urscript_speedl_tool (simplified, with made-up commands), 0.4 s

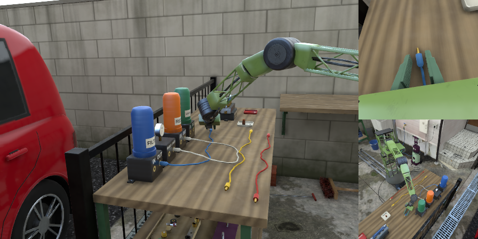R 165 471 1654, 14 62 77, 98 0 -18, 32. Base. Camera 492, -1 24 97, 100 3 0

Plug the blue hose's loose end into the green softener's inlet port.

speedl(in_tool([-0.022, 0.000, 0.021, -0.01, 0.00, 0.00]), a=5)
rq_move(193)
set_base([0.000, 0.000, 0.000])
